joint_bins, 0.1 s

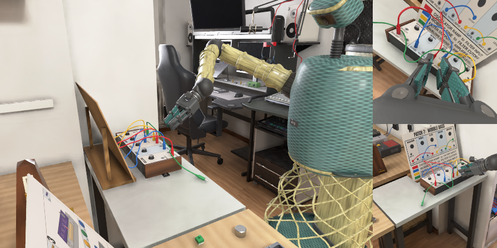R joints 121 44 59 126 44 42 65, 745 -42 123, 72 40 -57, 61 -76 22, 19. Torso joints 473. Base. Camera 846 1029 471, -15 -94 -31, -99 16 -1

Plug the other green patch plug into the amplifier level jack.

136 118 123 123 153 126 111 44 128 128 128 128
